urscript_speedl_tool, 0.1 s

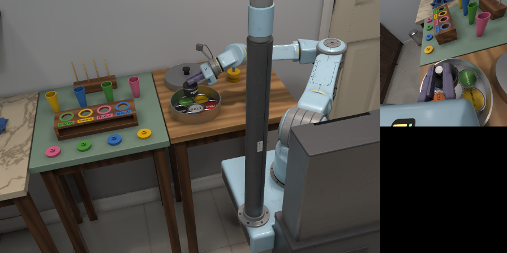R -62 800 1257, -92 34 -20, -18 9 98, 14. Base. Camera 1798, -5 63 77, 100 8 0

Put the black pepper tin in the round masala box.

speedl(in_tool([0.000, 0.000, 0.000, 0.00, 0.00, 0.00]), a=5)
rq_move(255)
set_base([0.000, 0.125, 0.00])
